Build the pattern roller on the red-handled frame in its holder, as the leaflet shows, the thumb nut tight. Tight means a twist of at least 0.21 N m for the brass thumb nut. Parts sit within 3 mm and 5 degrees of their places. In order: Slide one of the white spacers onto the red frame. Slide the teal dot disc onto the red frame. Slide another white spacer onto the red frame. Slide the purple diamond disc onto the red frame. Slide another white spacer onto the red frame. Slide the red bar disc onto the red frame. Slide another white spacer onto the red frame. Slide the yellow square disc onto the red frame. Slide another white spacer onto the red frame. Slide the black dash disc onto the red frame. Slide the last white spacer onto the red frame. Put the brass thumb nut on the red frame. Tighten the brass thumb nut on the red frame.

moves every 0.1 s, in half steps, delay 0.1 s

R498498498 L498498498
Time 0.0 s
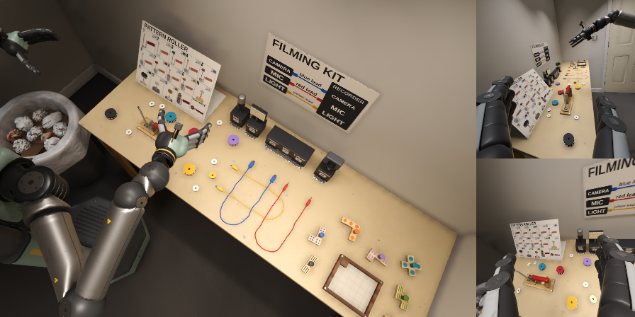C567 R467702360520539590594520471126t500425645i523574647m500574647r477574647e418702233 L333718438597507475474525407126t500576645i523426647m500426647r477426647e221752408

R498494498 L498496498
R496486498e502488500 L498488498e500488500
R496474498e500474500 L498474498e500474500
R498464498e500462500 L496464498e500464500
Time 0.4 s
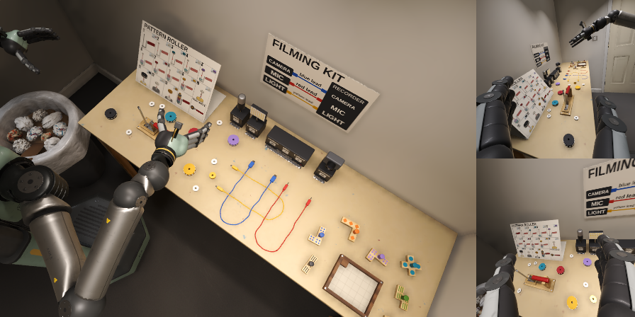C567 R467700360519539590594520471126t500425645i523574647m500574647r477574647e419701233 L333716438597507475474525407126t500576645i523426647m500426647r477426647e221751408

R498454498e502458502 L496454498e502458502
R498446498e504456504 L498446498e502454504
R498448500e504456502 L498448500e502454504
R498456500e502458502 L498458498e502458502
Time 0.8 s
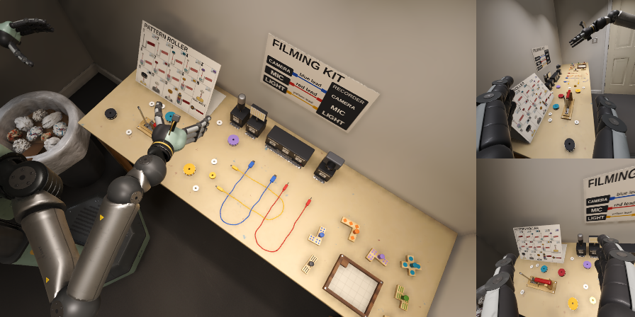C567 R467690360519539590594520471126t500425645i523574647m500574647r477574647e419693233 L333706438597507475474525407126t500576645i523426647m500426647r477426647e221743408

R498458498e500460500 L498460498e500460500
R498460498e500460500 L498460498e500462500
R498462498e500462500 L496462498e500462500
R496460498e502462500 L496460498e502462500
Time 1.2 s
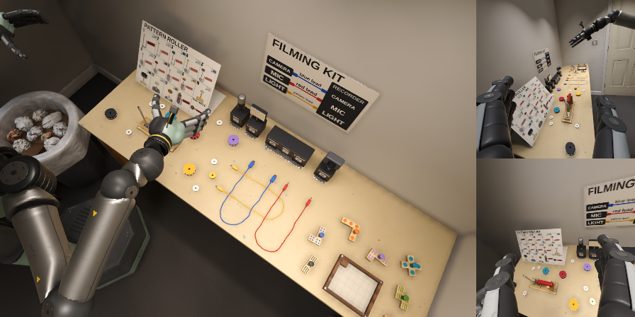C567 R467682360519539590594520471126t500425645i523574647m500574647r477574647e419683233 L333697438597507475474525407126t500576645i523426647m500426647r477426647e221734409

R496456498e502460500 L498456498e502458500
R498456498e500458500 L498456498e500456500
R498458498e500458500 L498458498e500458500
R498458498e500460500 L498460498e500460500
